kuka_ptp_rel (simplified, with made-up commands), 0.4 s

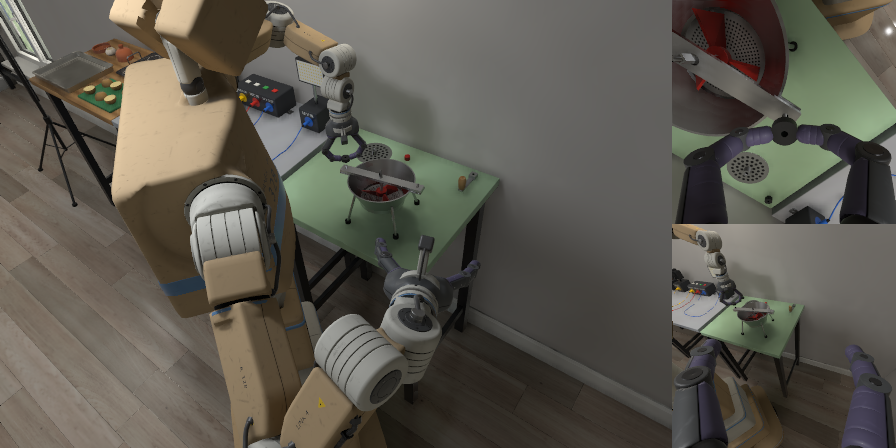R joints -5 57 54 133 -84 34 172, 301 -302 465, 44 80 -41, 84 -53 -12, 126, tips 0 -74 146, 0 74 147. L joints 83 56 -104 110 -72 -11 135, 326 357 172, 0 0 -100, -99 13 0, 20, tips 0 19 129, 0 -17 130. Torso joints 697. Base. Camera 97 -765 1046, 11 70 -70, 96 -25 -10

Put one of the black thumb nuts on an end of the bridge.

L: PTP_REL {A1 -1.54, A2 -0.62, A3 -0.33, A4 -1.38, A5 1.47, A6 -0.93, A7 -0.92}
L: GRIP(5.2)
